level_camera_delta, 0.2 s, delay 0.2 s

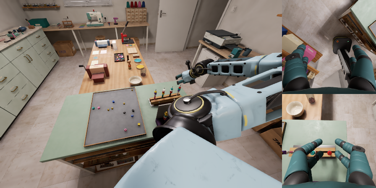R 280 441 559, -14 81 57, 97 0 24, 30, tips 19 -24 131, 19 23 131, -19 23 131, -19 -23 131. L -471 261 -136, 0 100 0, 58 0 81, 112, tips 19 66 131, 19 -66 131, -19 -66 131, -19 66 131. Base. Head -54 46. Camera 620, 0 72 70, 100 0 0

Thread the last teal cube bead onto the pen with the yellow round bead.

R391489490496470498501t500499500i500501500m500501500r500499500 L500500499500500500500
